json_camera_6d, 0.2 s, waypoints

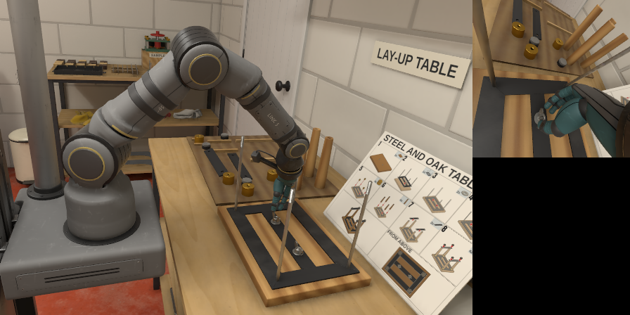R 107 131 960, -28 94 17, 40 -4 91, 23, tips 13 22 104, 20 57 106, 5 57 105. Base. Camera 571, 9 -91 -40
{"arm": {"position": [0.107, 0.131, 0.960], "rotation": [-0.870, -0.328, 0.369, 0.404, -0.044, 0.914], "gripper": 0.023, "thumb": [0.013, 0.022, 0.104], "index": [0.020, 0.057, 0.106], "middle": [0.005, 0.057, 0.105]}, "base": [0.000, 0.000, 0.000]}

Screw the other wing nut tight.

{"arm": {"position": [0.107, 0.131, 0.955], "rotation": [-0.765, 0.115, -0.633, -0.643, -0.093, 0.760], "gripper": 0.007, "thumb": [0.013, 0.030, 0.102], "index": [0.020, 0.052, 0.105], "middle": [0.005, 0.053, 0.104]}, "base": [0.000, 0.000, 0.000]}
